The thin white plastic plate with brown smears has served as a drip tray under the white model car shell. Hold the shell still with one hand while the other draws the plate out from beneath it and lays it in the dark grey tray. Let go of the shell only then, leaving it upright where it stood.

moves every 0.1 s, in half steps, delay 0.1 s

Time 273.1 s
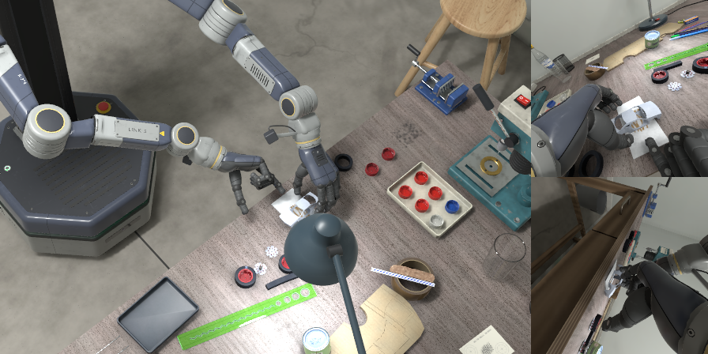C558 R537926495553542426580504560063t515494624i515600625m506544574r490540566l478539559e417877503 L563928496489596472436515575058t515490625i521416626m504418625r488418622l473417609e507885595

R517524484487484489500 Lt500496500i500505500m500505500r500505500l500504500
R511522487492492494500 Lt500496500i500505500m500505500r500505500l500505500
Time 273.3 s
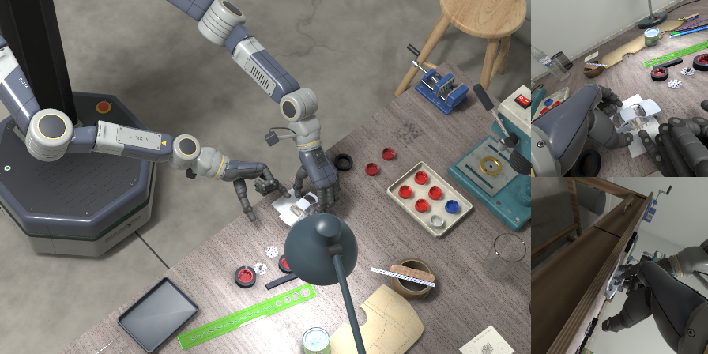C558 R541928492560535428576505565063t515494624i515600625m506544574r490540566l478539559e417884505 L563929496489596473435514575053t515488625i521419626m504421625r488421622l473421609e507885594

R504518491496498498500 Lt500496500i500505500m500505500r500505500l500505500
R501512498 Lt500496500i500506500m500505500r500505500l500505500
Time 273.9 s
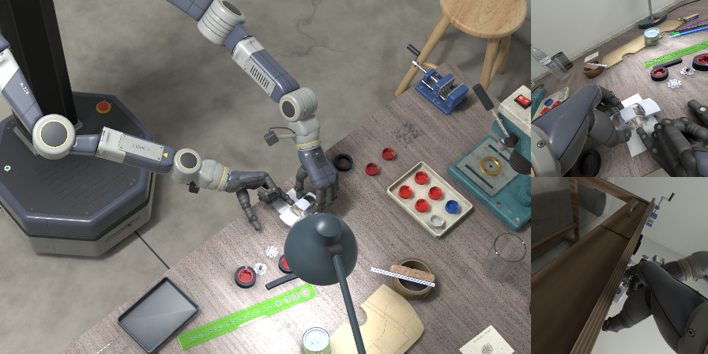C558 R543933490564531429573505568063t515494624i513600625m506544574r490540566l478539559e417893511 L563929496489596473435514575035t515480625i521429626m504431625r488431622l472430609e507885594

Ri503499500 Lt500498500i500502500m500501500r500505500l500504500
Lt500492498i500503499m500501499
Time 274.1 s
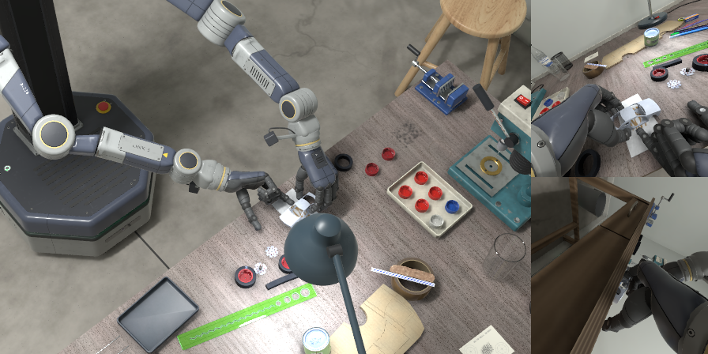C558 R543933490564531429573505568063t515494624i513599625m506544574r490540566l478539559e417894511 L563929496489596473435514575032t516480625i521432626m504432626r488434622l472433609e507885594

Lt500486497i500506498m500502499r500502499
Lt500483496i500507497m500503498r500502499
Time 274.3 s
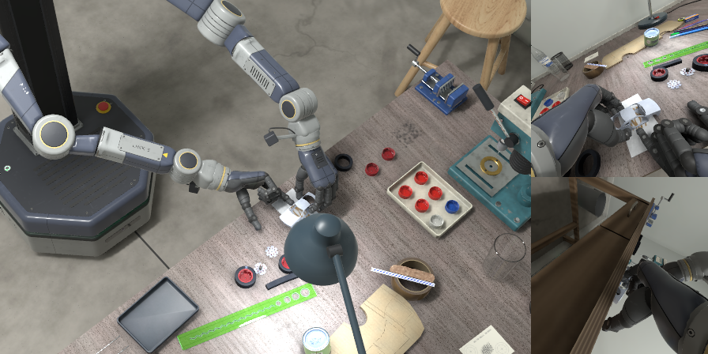C558 R543933490564531429573505568062t515494624i514599625m506544574r490540566l478539559e417894511 L563929496489596473435514575032t516479625i521432626m504432625r488435622l472435609e507885594

Ri504500501 L499500502i500508498
Li500509498m500505499l500502500
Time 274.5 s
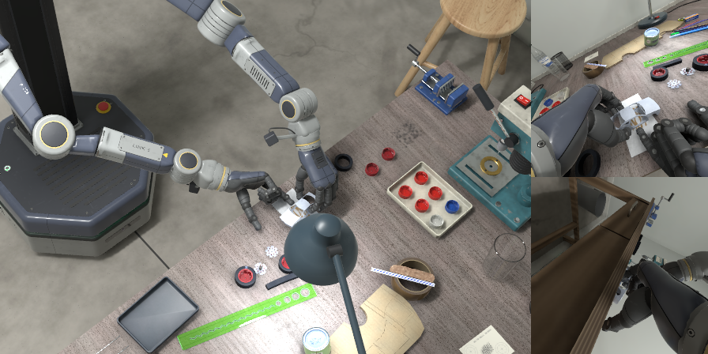C558 R543933490564531429573505568062t515494624i514599625m506544574r490540566l478539559e417894511 L563929496489596473435514575031t516478624i521432625m504433625r487435622l472435609e507885594

L496500503
Ri504499501
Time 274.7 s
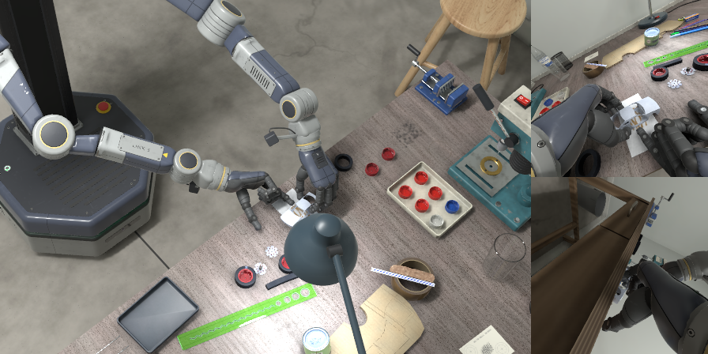C558 R543933490564531429573505568063t515494624i514599625m506544574r490540566l478539559e417894511 L563929496489596473435514575031t516478624i521432625m504432625r487435622l472436609e507885594

hold
R493504501 L497500501
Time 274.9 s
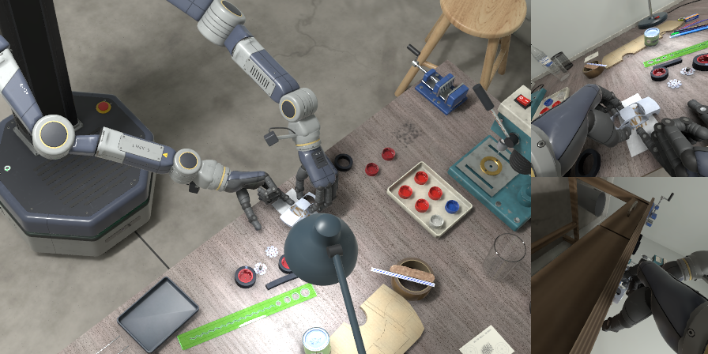C558 R543933490564530429573505568063t515494624i514600625m506544574r490540566l478539559e417894511 L563929496489596473435514575031t516478624i521432625m504433626r487435622l472437609e507885594

R489504504 L497498501
R480504508 L497496501
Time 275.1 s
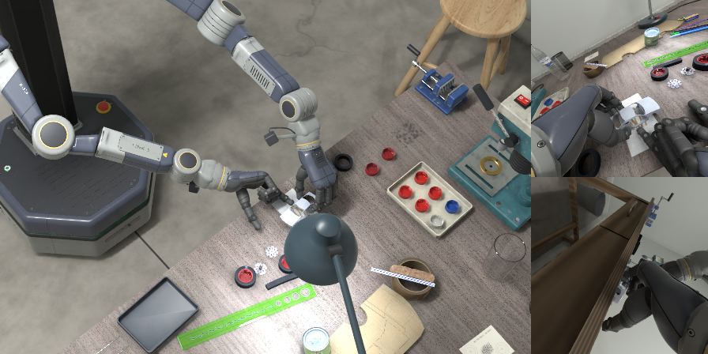C558 R543933491564530429573504568063t515494624i515600626m506544574r490540566l478539559e416894511 L563929497489596473435514575031t516478624i521432625m504433626r487435622l472437609e507885594

R467504513
R458504517i504499500
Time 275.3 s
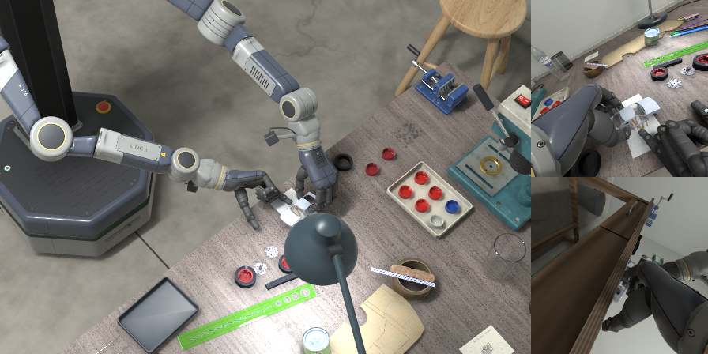C558 R540933492564530429573504568063t515494624i515600626m506544574r490540566l478539559e413894507 L563929497489596473435514575031t516478624i521432625m504433626r487435622l472437609e507885594

R455504520
R456504521
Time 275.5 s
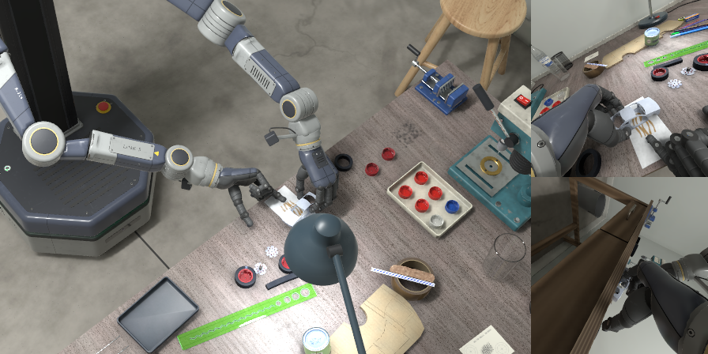C558 R537933493564530429573504568062t515494624i515599626m506544574r490540566l478539559e410895506 L563929497489596473435514575031t516478624i521432625m504433626r487435622l472437609e507885594

R461504525
R468504524
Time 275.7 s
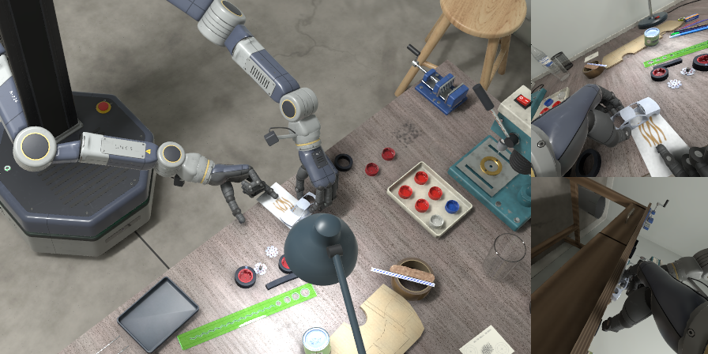C558 R533932495564530429573504568062t515494624i515599625m506544574r490540566l478539559e406896503 L563929496489596473435514575031t516478624i521432625m504433626r487435622l472437609e507885594

R478504518
R488498512
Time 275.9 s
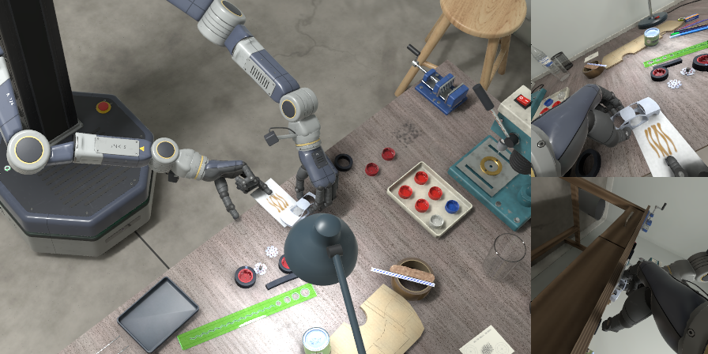C558 R529932498564530429573504568062t515494624i516599625m506544574r490540566l478539559e403897502 L563929496489596473435514575031t516478624i521432625m504433626r487435622l472437609e507885594

R495488506 Lt498484496
R499484506505498504500i502499500
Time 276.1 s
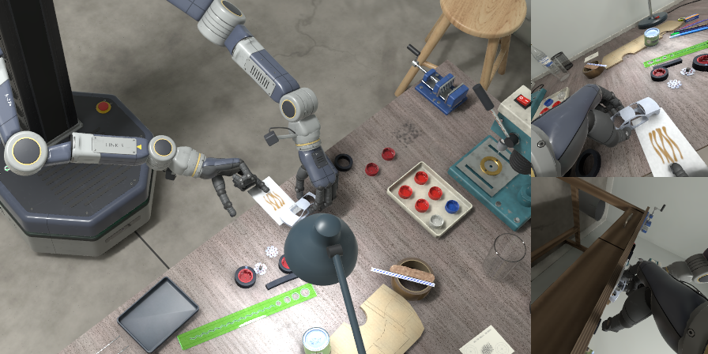C558 R528932499564530429573504568062t515494624i516599625m506544574r490540566l478539559e402897501 L563929496489596473435514575031t516478624i521432625m504433626r487435622l472437609e507885594

R502486510512496508500i499500500
R503490513519496511500i497501500
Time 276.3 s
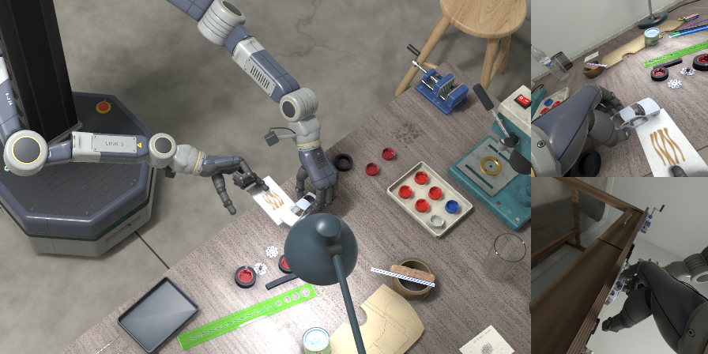C558 R528931500564534431572504569062t515494624i518598625m506544574r490540566l478539559e404890499 L563929496489596473435514575031t515478624i521433625m504433626r487434622l472437609e507885594

R505492516524496514500
R509494518527496518500
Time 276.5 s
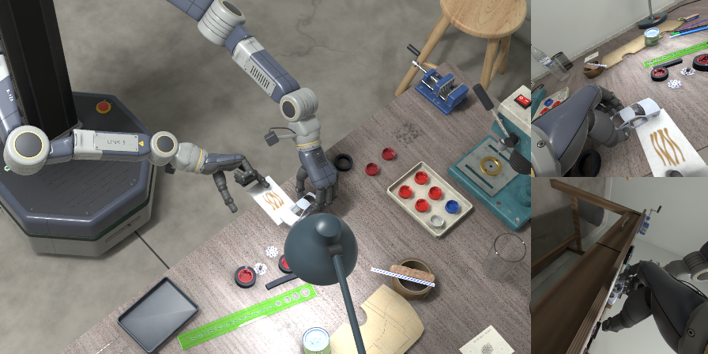C558 R529930501563542435571502570063t515494624i516599625m506544574r490540566l478539559e407881497 L563929496489596473435514575031t515478624i521433625m504433626r487434622l472437609e507885594

R510494516527494518500
R510496516528494516500
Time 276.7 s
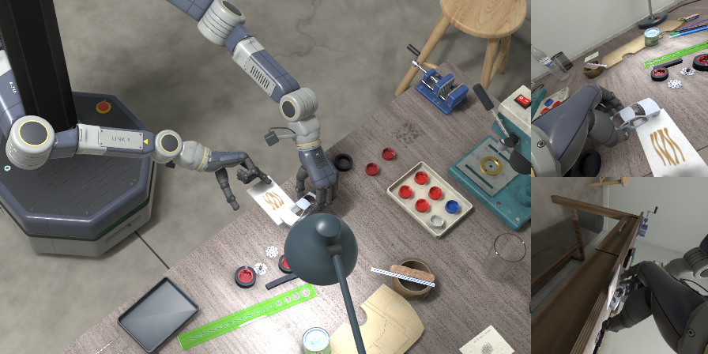C558 R530930503562550439570500571063t515494624i516599626m506544574r490540566l478539559e410875497 L563929496489596473435514575031t515478624i521433625m504433626r487434622l472437609e507885594

R509498513530496517500
R510494512528498516500e567402573 Lt500484497
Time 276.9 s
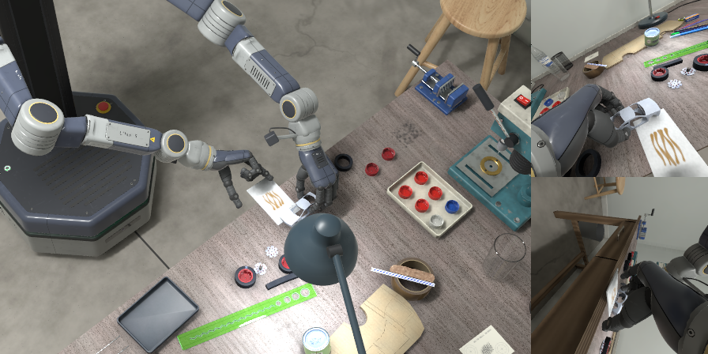C558 R531931505560560447568497573063t515494624i515599626m506544574r490540566l478539559e416863500 L563929496489596473435514575031t515478624i521433625m504433626r487434622l472437609e507885594

R513490511529496514500e551452560
R512500512528494516500e532500538
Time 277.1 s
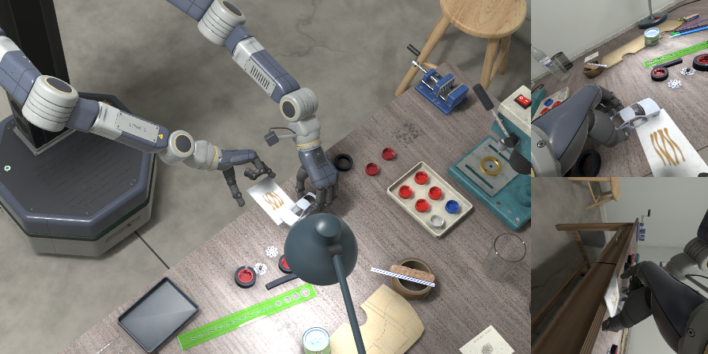C558 R533930506556569454568493573063t515494624i515599626m506544574r490540566l478539559e423852507 L563929496489596473435514575031t515478624i521433625m504433626r487434622l472437609e507885594

R510506512527496518500e524528523
R506508510525498517500e519532520
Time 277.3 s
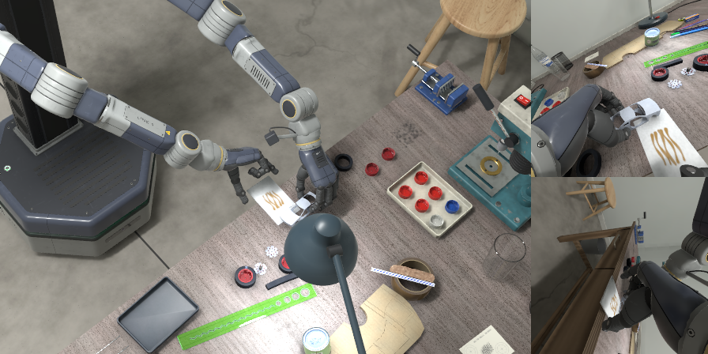C558 R535930508554576463566489574063t515494624i515599626m506544574r490540566l478539559e426851512 L563929497489596473435514575031t515478625i521433625m504433626r487434622l472437609e507885594

R505504504519498511500e514532516
R500502504511498505500
